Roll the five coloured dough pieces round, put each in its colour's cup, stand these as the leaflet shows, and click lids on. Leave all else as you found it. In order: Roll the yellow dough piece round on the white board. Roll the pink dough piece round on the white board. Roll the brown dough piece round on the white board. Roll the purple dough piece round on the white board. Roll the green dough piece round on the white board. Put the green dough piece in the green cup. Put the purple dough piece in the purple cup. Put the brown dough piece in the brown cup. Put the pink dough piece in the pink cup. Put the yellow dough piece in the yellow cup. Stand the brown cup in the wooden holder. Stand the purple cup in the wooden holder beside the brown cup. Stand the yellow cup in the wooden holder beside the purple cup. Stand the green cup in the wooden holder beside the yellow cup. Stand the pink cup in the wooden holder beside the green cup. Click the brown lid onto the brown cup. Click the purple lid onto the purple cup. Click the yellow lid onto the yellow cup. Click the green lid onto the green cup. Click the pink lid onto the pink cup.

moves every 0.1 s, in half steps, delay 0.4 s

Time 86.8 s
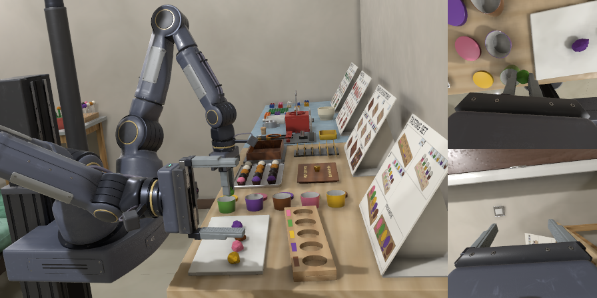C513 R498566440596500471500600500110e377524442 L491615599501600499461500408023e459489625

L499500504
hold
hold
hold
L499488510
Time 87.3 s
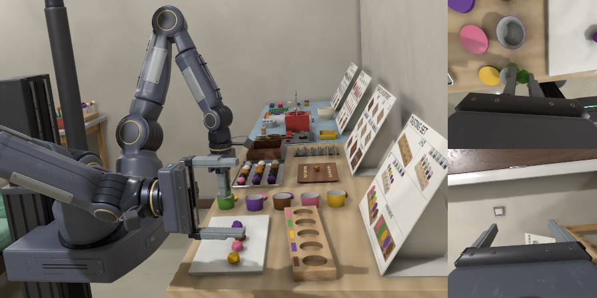C513 R498566440596500471500600500110e377524442 L489618605500600500461500408023e459490626

L498476522
L497484532500498500500
L496502536
L497514526
L498518514
L498512508
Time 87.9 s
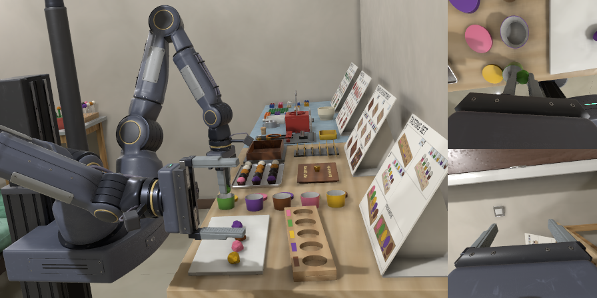C513 R498566440596500471500600500110e377524442 L489615608501600500462500408023e454489629

hold
hold
hold
hold
L500506500
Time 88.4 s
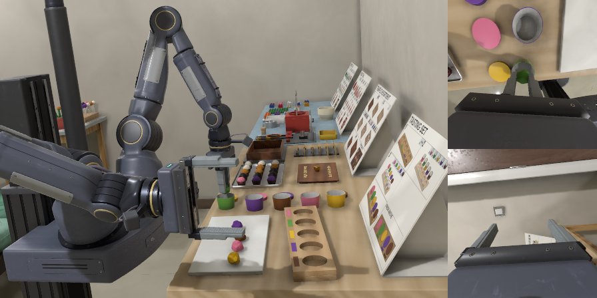C513 R498566440596500471500600500110e377524442 L488618613500600500462500407023e457490630

L501514498
L500514500
L499510502
L498506501
hold
hold
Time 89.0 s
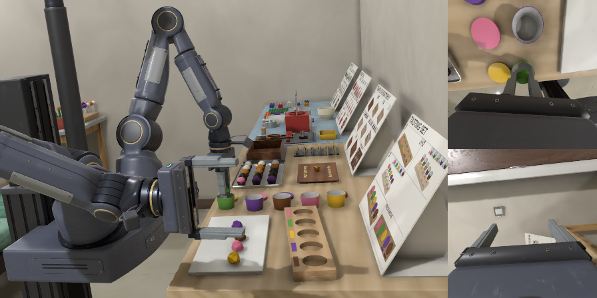C513 R498566440596500471500600500110e377524442 L489620612500600500462500408023e460491629

hold
L499498502500500500519
hold
hold
hold
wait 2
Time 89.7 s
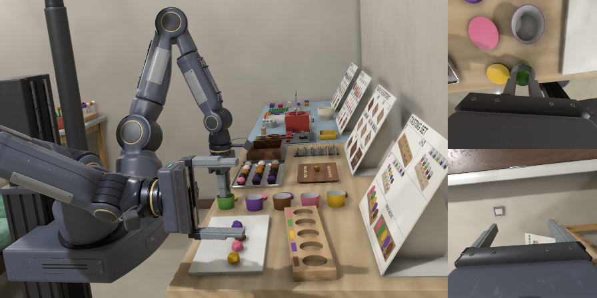C513 R498566440596500471500600500110e377524442 L489621612500600500462500407023e461491628

L500490494
L501472480
L504468455
L509480428
L511492408
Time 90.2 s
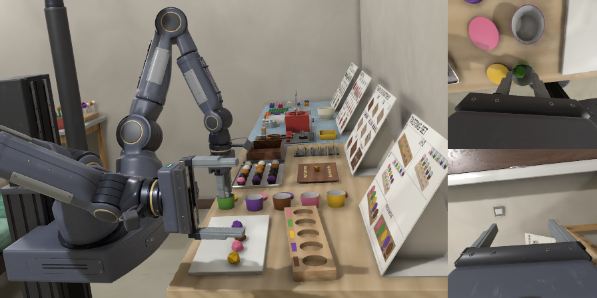C513 R498566440596500471500600500110e377524442 L489620612500600500462500407042e460490628

L513498400
L513500400
L514500396
L513498400
L510498409
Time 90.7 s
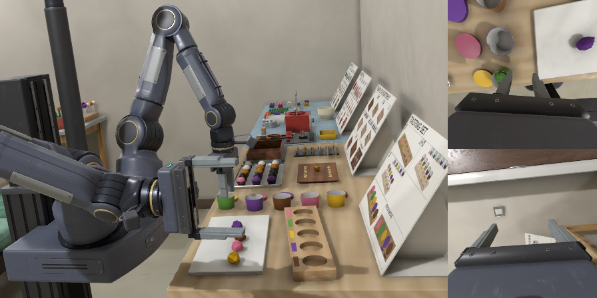C513 R498566440596500471500600500110e377524442 L491615592500600501462501407042e463490620

L509502422
L508508434
L507512450
L505518468
L502518486
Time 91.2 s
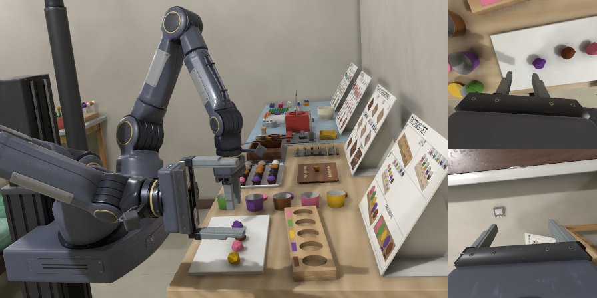C513 R498566440596500471500600500110e378524443 L495616566500600501462501407042e471493603

L499508498
hold
hold
hold
hold
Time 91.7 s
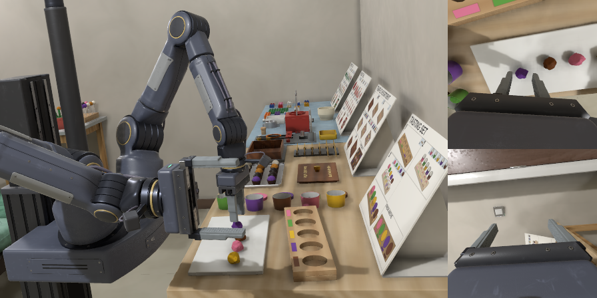C513 R498566440596500471500600500110e377524443 L496619557500600500462500407042e475496596

L496512505
L492522508
L492524506
L497522503
L499520502
L499514502
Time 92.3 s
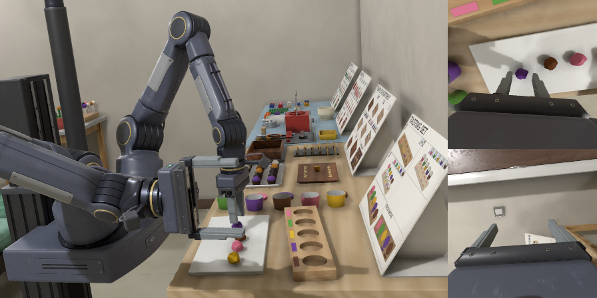C513 R498566440596500471500600500110e377524442 L496622558500600500462500407042e476497594

L499506502
hold
hold
L498500501500502500484
hold
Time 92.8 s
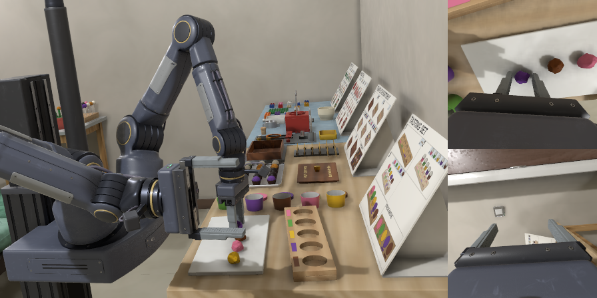C513 R498566440596500471500600500110e377524443 L495627558500600500462500407042e478499591

L499502502
hold
hold
hold
hold
hold
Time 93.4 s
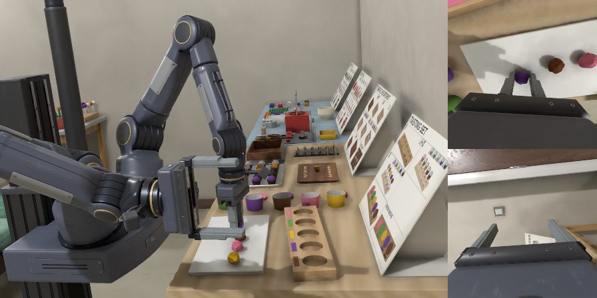C513 R498566440596500471500600500110e377524442 L496627558500600500461500408026e478499591

L498500501500500500497
hold
hold
L499498502
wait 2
L499486502
L499464504
L504448522
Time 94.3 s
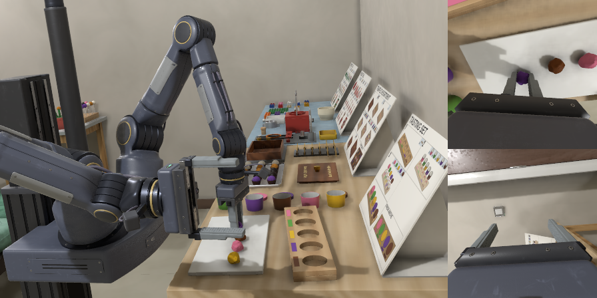C513 R498566440596500471500600500110e377524443 L495627558500600500461500408023e478499591

L514444549
L522458572
L526478586
L531492593
L532498598
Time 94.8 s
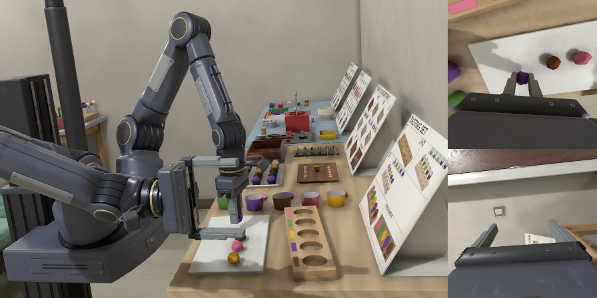C513 R498566440596500471500600500110e377524442 L496619561500600500461500408023e473494601

L530498595
L524498585
L522502572
L520506563
L515510545
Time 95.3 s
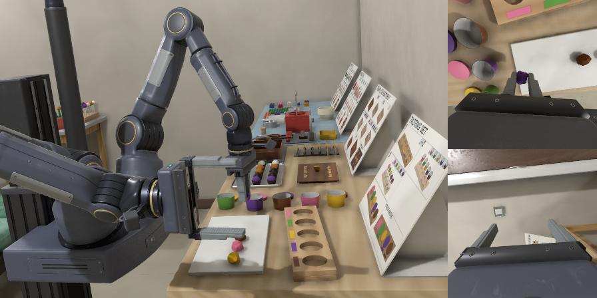C513 R498566440596500471500600500110e377524442 L504615585500600500461500408023e470493618

L509516529
L504516518
hold
L499500502
hold
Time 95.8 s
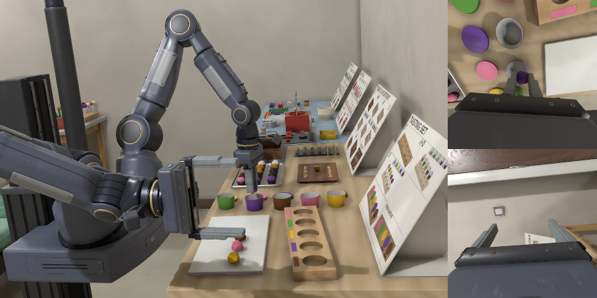C513 R498566440596500471500600500110e377524442 L510616601500600500461500408023e470494624

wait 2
L499506504
L499512504498498499500
L499514504
L498512501
hold
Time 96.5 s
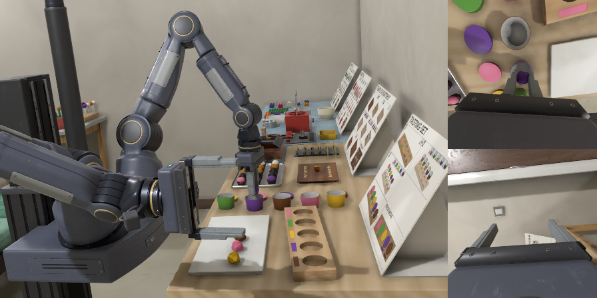C513 R498566440596500471500600500110e377524442 L510618603500600500461500408023e472495624

hold
hold
L498498501500500500519
hold
hold
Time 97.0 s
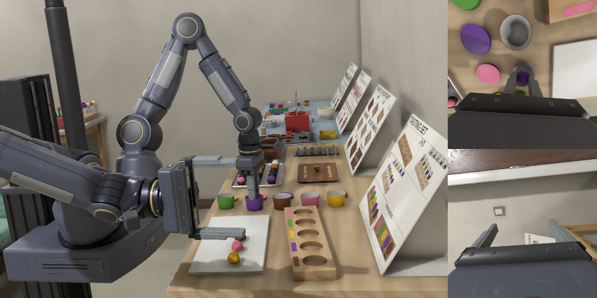C513 R498566440596500471500600500110e377524442 L510621603500600500462500407023e474496623

L499500502
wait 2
L497488495
L495472482500498500500
L488468459500494500500
L483478431500490500500
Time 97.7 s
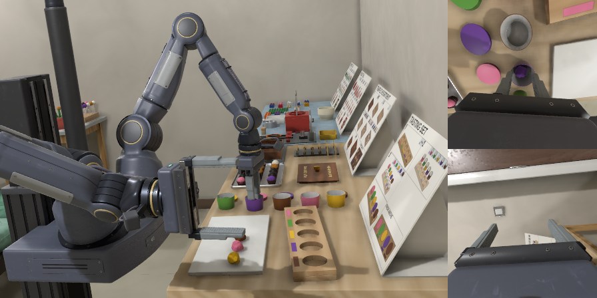C513 R498566440596500471500600500110e377524442 L510621603500600500462500407042e474496623

L481490410500490500500
L477496401500490500500
L477498401500488500500
L479500403500488500500
L479500401498490499500
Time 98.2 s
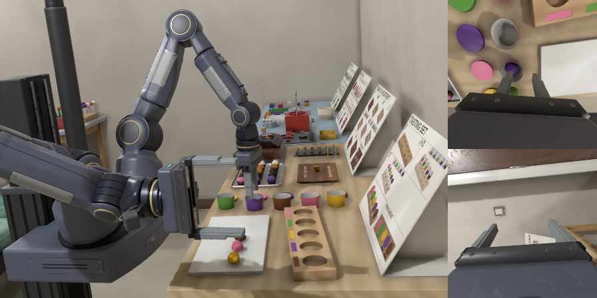C513 R498566440596500471500600500110e377524442 L508615592500600500467500406042e471493617

L479500403498490499500
L480498407498488499500
L478498413498490499500
L481502426500492500500
L486508436500492500500
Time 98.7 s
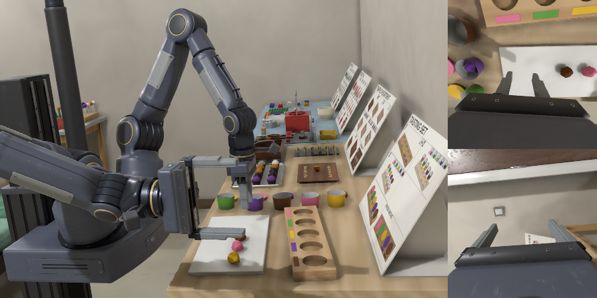C513 R498566440596500471500600500110e378524442 L503615564500600500477500403042e473494599

L490512452498494499500e509516465
L493518473498496499500
L497516489
hold
L498500501
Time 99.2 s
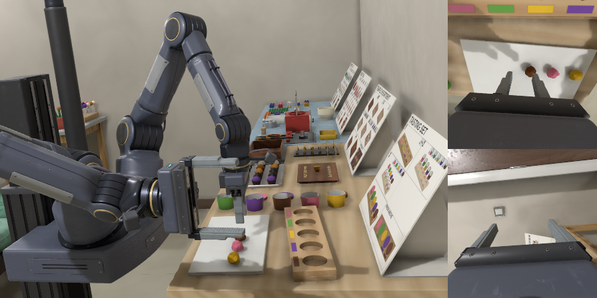C513 R498566440596500471500600500110e377524443 L498617542500600500486500401042e474498585

hold
hold
L499500502
hold
hold
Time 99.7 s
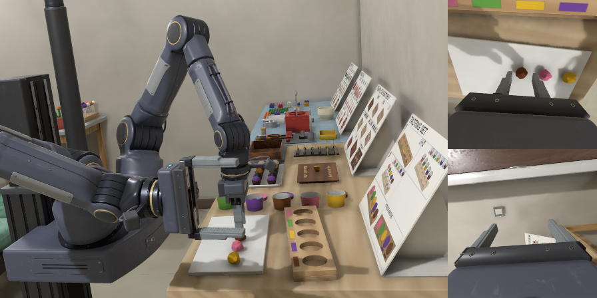C513 R498566440596500471500600500110e377524443 L498619540500600500487500401042e474499583

hold
L495510505
L490520506
L493524504
L498522501
L499520502
L499514502
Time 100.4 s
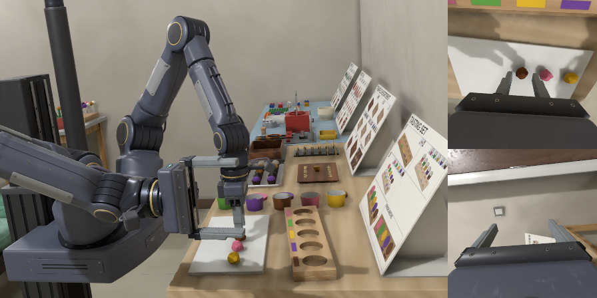C513 R498566440596500471500600500110e377524442 L497622541500600500487500401042e475500582

L499506502
hold
hold
hold
L498500501500500500484
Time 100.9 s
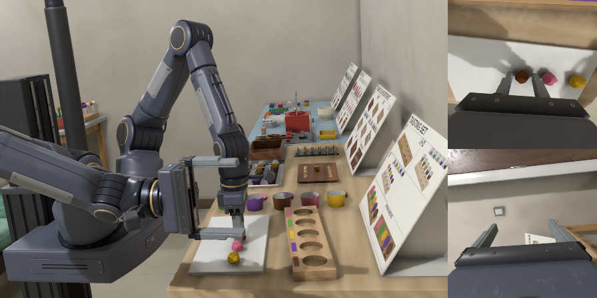C513 R498566440596500471500600500110e377524443 L497626540500600500487500401042e477502579

hold
L499502502
hold
hold
hold
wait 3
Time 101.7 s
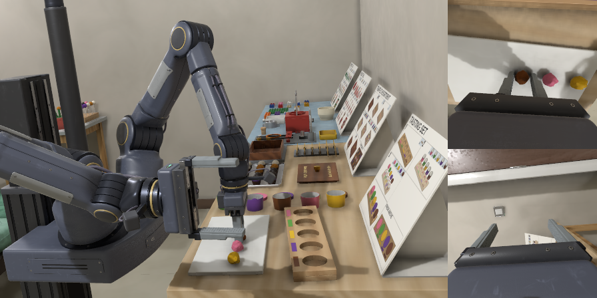C513 R498566440596500471500600500110e377524442 L497627541500600500487500401026e477502578

L498500501500498500497
hold
L499498502
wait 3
L499486504500502500500
L499464504
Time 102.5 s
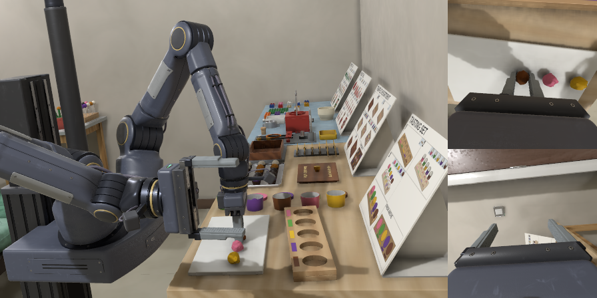C513 R498566440596500471500600500110e377524442 L497627541500600500488500401025e477502578

L507448519500504500500
L521446543500508500500
L536456566500508500500
L543476578500510500500
L547490585500510500500
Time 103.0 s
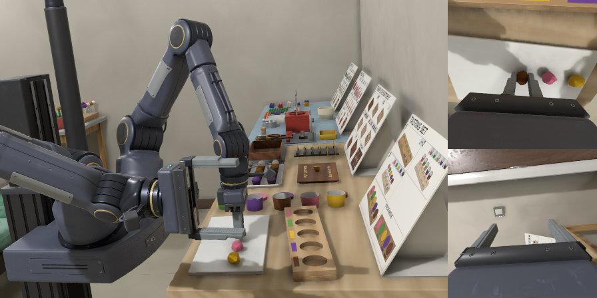C513 R498566440596500471500600500110e377524443 L497620542500600500486500401024e475499583

L549498588500510500500
L549500588500510500500
L547500587500510500500
L551498588500510500500
L549498588500510500500
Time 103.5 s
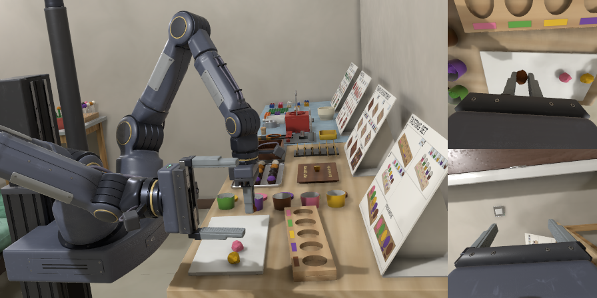C513 R498566440596500471500600500110e377524442 L508614560500600500478500402024e476496601

L546498583500510500500
L543500578501508498500
L536502566501508498500
L529504553500506500500
L522510541502504501500
